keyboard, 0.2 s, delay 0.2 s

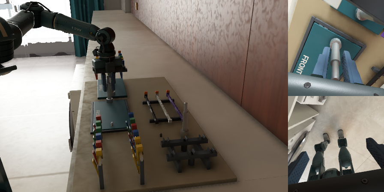R -362 223 325, 0 100 0, -58 0 -82, 110. L -149 394 1074, 0 100 0, 91 0 41, 24. Base. Camera 481, -1 37 93, 100 2 0

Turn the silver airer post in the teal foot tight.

L> x24
